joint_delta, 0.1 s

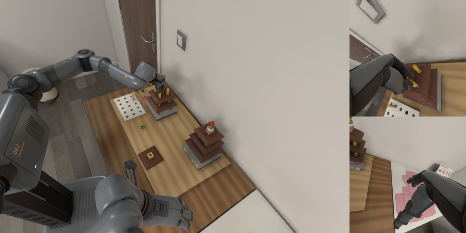R joints 62 96 -43 102 -100 76 -138, 562 -341 1094, 0 -1 -100, 96 -30 0, 96, tips 17 -13 122, 29 106 123, 6 107 125, -18 107 121. L joints 69 61 -61 99 51 -102 102, 656 277 1013, 2 1 -100, -56 -83 -2, 5, tips 17 -37 123, 25 -59 125, 6 -57 124, -13 -41 60. Torso joints 604. Base. Camera 530 -440 1664, 19 61 -77, 97 -24 5

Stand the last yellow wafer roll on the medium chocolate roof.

R500499500499500500499500 L489505500514488510514495t501494498i500504499m500501500r500500500
